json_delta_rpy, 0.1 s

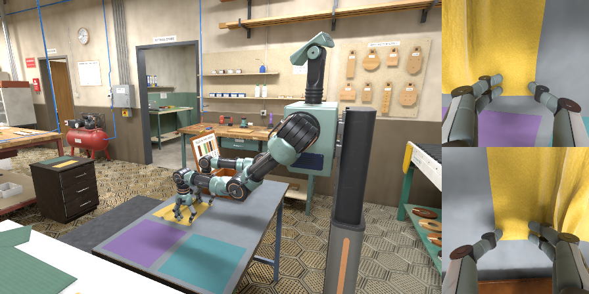R 600 -104 819, 2 7 -100, 100 0 2, 42, tips 0 -30 145, 12 29 147, -12 29 147. L 599 101 819, 3 -7 -100, -100 -1 -3, 41, tips 0 30 145, 12 -29 147, -12 -29 147. Base. Camera -35 1010 1458, 42 -88 -24, -90 -43 0

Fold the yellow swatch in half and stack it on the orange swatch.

{"right": {"position": {"x": -0.8, "y": 0.0, "z": -2.3}}, "left": {"position": {"x": -0.3, "y": -0.6, "z": -1.4}}}
